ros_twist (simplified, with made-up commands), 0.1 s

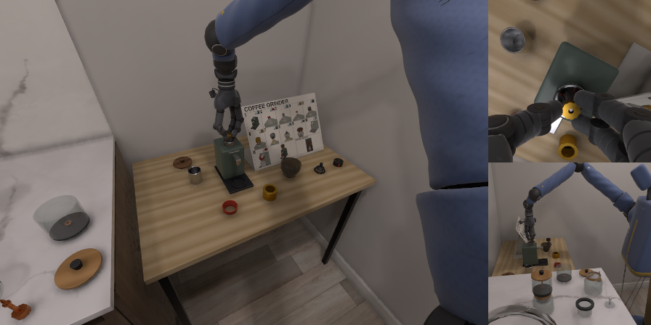R 865 -191 220, -1 0 -100, 52 -86 -1, 10, tips 0 -19 177, 15 14 178, -15 13 178. Base. Head -17 37. Camera 140 -30 634, 76 -24 -61, -30 -96 0

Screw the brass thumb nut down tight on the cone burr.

twist: {linear: {x: 0.000, y: 0.000, z: 0.000}, angular: {x: 0.00, y: 0.00, z: 0.00}}
gripper: {position: 0.000}
thumb: {thumb_x: 0.000, thumb_y: 0.013, thumb_z: -0.005}
index: {index_x: 0.000, index_y: -0.010, index_z: -0.005}
middle: {middle_x: 0.000, middle_y: -0.012, middle_z: -0.008}
cmd_vel: {linear: {x: 0.000, y: 0.000}, angular: {z: 0.00}}
head: {pan: 0.00, tilt: 0.00}
